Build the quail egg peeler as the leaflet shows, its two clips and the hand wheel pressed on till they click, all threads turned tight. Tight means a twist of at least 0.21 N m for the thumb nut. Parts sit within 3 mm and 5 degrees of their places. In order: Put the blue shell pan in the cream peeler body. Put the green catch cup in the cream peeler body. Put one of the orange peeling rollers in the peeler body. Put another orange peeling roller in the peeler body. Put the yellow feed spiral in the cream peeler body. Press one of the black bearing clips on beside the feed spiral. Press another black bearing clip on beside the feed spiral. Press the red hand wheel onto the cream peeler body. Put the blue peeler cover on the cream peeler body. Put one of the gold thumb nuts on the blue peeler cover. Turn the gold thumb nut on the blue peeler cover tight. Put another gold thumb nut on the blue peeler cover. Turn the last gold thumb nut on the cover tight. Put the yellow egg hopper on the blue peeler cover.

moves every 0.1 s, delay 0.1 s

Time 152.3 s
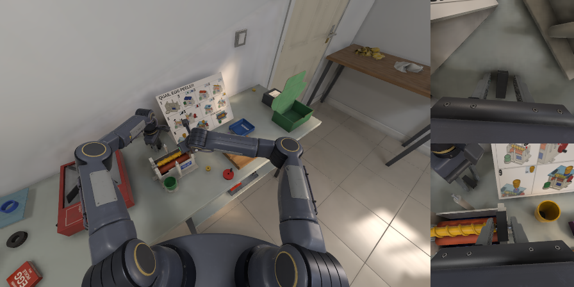C550 R465662380464579549581500559032e563618335 L420688398500600500487500401044e407609323

L501498499501501501460
L501499499501501501460
L500499499500500500460
hold
L501499499500500500471
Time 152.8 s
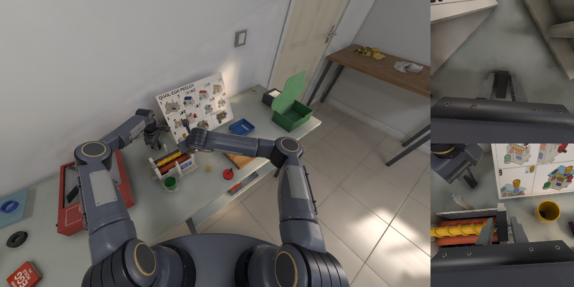C550 R465662380464579549581500559032e563618336 L420688398500600500486500401021e406609323

hold
hold
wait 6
R502488497 L501487498
R504475495500500500508 L501473498
R506466492501501500500e505485499 L502461496500501500500
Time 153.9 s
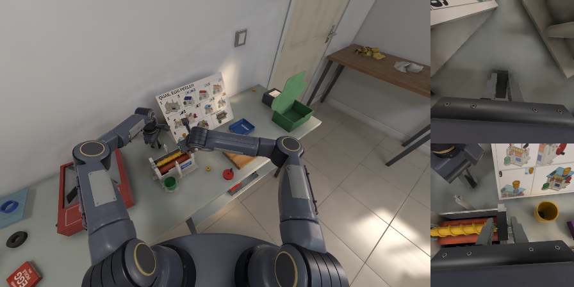C550 R465659379464579549581500559032e563617335 L420685398500600500486500401019e406608323

R511466490502503500529 L503454492500503500500
R523483484503507501500 L504450487500506500500
R535503478505512502524 L505450484500508500500
R537513478506513502500e525506494 L506454480500509500500
R532515480506512502505e519510496 L506459475499511500500
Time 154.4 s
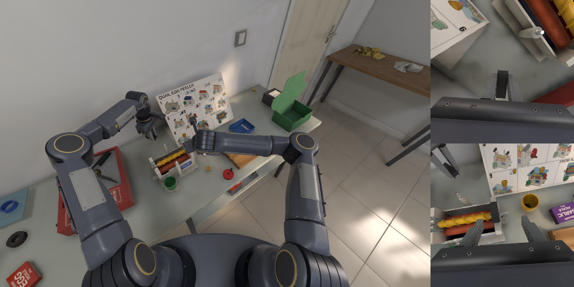C550 R477651371470575559588498548073e571610334 L422659392500600501476501403019e403593317

R522511486504509501500e513507497 L506473475499511500500
R515507490502506500500e507505499 L506484478500510500500
R512507492502504500500 L505496483499508500500
R513505492502504501500 L504496488500506500500
R519511488503507501500 L505501483500508500500
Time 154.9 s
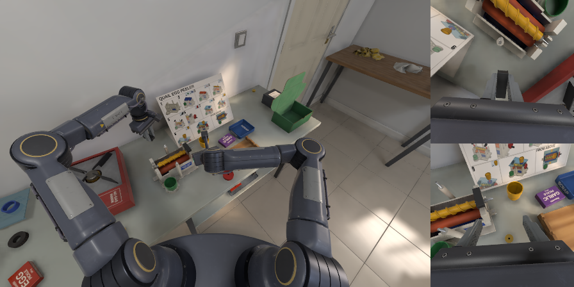C550 R487657365477570567593497536078e578615332 L424651382500600500459500409019e398583309

R525511485504509501500 L507499476500511499500
R524511484504509501500 L508499471500513499500
R520509487503507501500 L507499471500513500500
R513506491502505501500 L505499479500510500500
R510505494502504500500 L504499486499507500500
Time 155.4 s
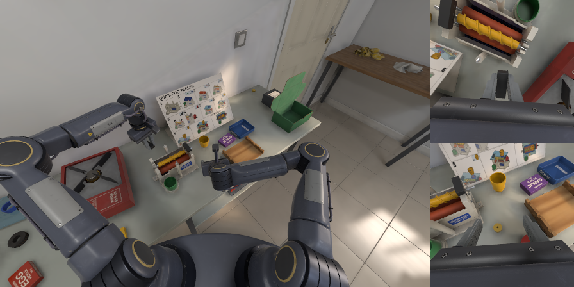C550 R498663359485566574597498522078e583619331 L427651369500600501441501419019e393579300

R515507491503506500500 L505500486499507500500
R523510486504508501500 L506501481500508500500
R530513480505511502500 L507506473500512500500
R534516478506512502500 L508512469500515500500
R529514481505511501500 L508515472500513500500
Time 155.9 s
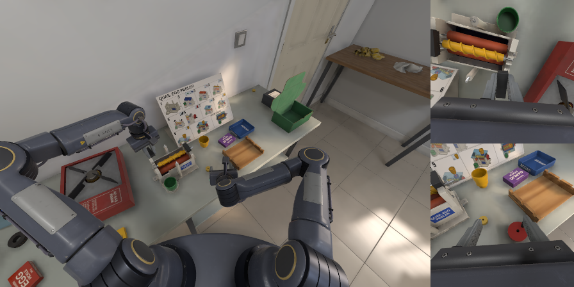C550 R510669352495560580600499507078e586624329 L430653358500600500427500432019e390576294

R523511485504509501500 L506515478500510500500
R512505492 L503509488
hold
L500499499500500500500
hold
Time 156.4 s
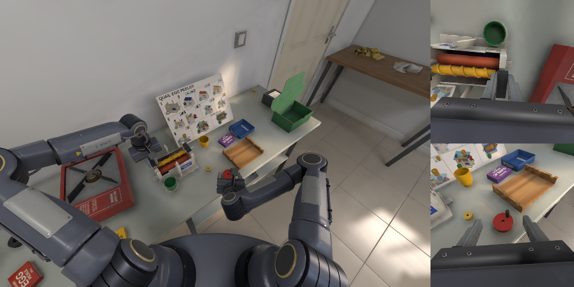C550 R517673347503556583600500497078e587629328 L432658351500600500419500441019e388576291

hold
L501499499
L501501499
L502504499
L502506499
L502506499
L501506499
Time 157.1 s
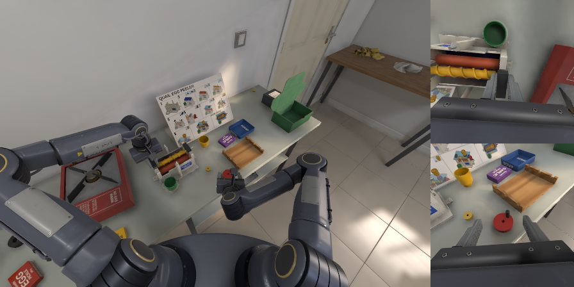C550 R517673347503556583600500497078e587629328 L433660351500600500419500441019e387577291

L500506499
L500507499
L500509499
L501507499
hold
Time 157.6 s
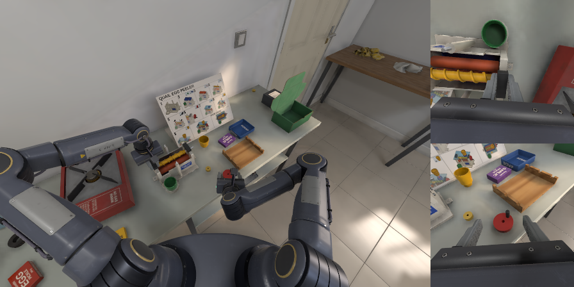C550 R517673347503556583600500497078e587629328 L432664351500600500419500441019e387579293

hold
L501506499
L501510499499500499500
L501513499
L501516498499500499500
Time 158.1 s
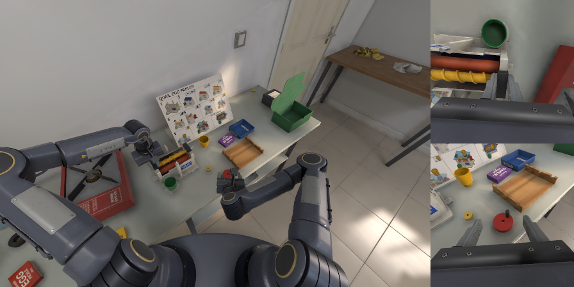C550 R517673347503556583600500497078e587629328 L432665352500600500419500441019e387579294

L501518498
hold
L500500501500500500500
hold
hold
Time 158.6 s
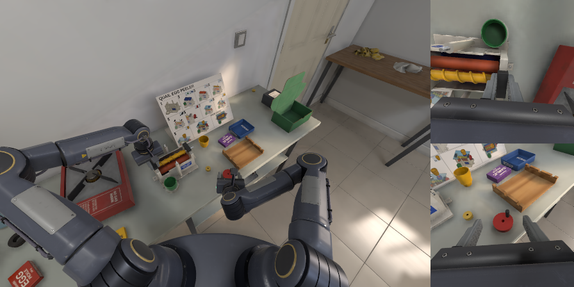C550 R517673347503556583600500497078e587629328 L432664351500600500419500441019e387579293

hold
hold
L500500501
L500497501
L500494501
L500492501
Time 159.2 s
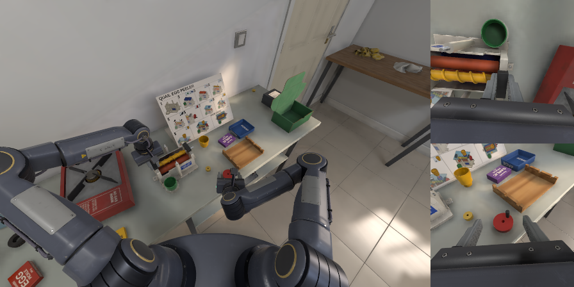C550 R517672347503556583600500497078e587629328 L432664351500600500419500441019e387579293

L500490501
L500489501
hold
hold
hold
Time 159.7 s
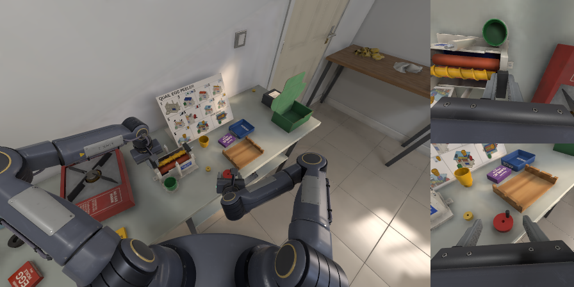C550 R517673347503556583600500497078e587629328 L432662351500600500419500441019e387577292

hold
hold
hold
L500500498
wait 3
L501501499
L502503498
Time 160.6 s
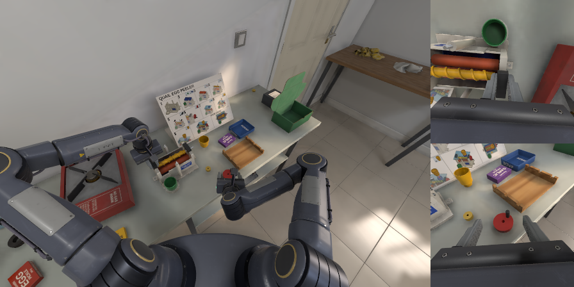C550 R517673347503556583600500497078e587629328 L432662351500600500419500441019e387577292

L502504498
L501503499
L501502500
L501501499
hold
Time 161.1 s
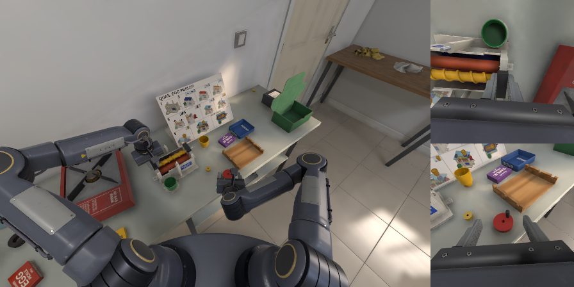C550 R517673347503556583600500497078e587629328 L433664351500600500419500441019e387578293

hold
L500504499499500500500
L501509499499500499500
L501512499
L501516499
L501517499498500499500
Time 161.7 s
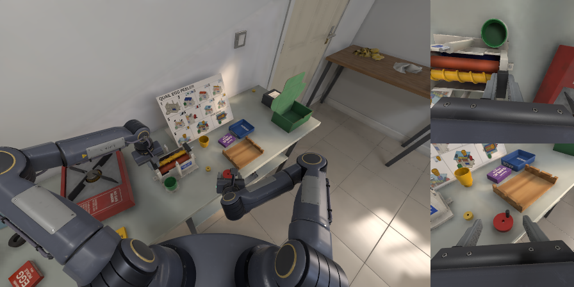C550 R517673347503556583600500497078e587629328 L432665352500600500419500441019e387579294

hold
L501513499
L500500501500500500500
hold
hold
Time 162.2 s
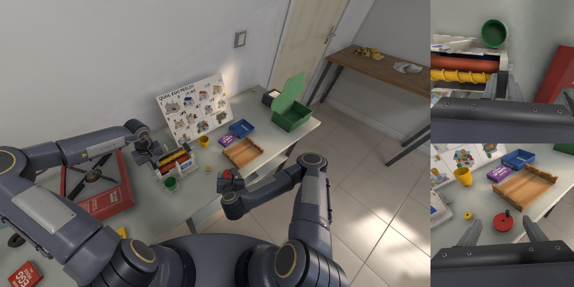C550 R517673347503556583600500497078e587629328 L432664351500600499419499441019e388579294

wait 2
L500500500
L500500499
L500499499
L500497499
L500494499
